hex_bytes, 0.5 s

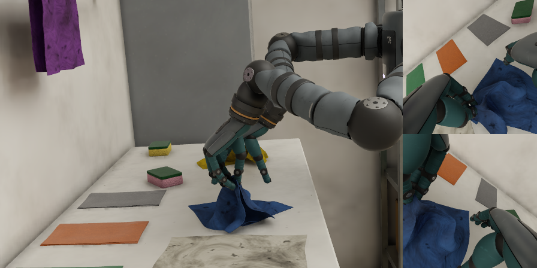R 61 339 1167, -2 100 -3, -98 -2 19, 96, tips 15 -13 123, 21 105 124, 4 106 125, -13 107 121, -28 104 102. L 40 304 1041, 19 98 7, 96 -17 -20, 0, tips 15 -41 124, 21 -53 126, 4 -51 125, -13 -47 121, -28 -49 109. Camera 401, -2 19 98, 100 8 0

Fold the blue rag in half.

7AC80A85580582283C54C7FF9168127FC70F80D8016D28008006E180080275985B800800800800800800FEC800800800800800800800800800800800800800800800
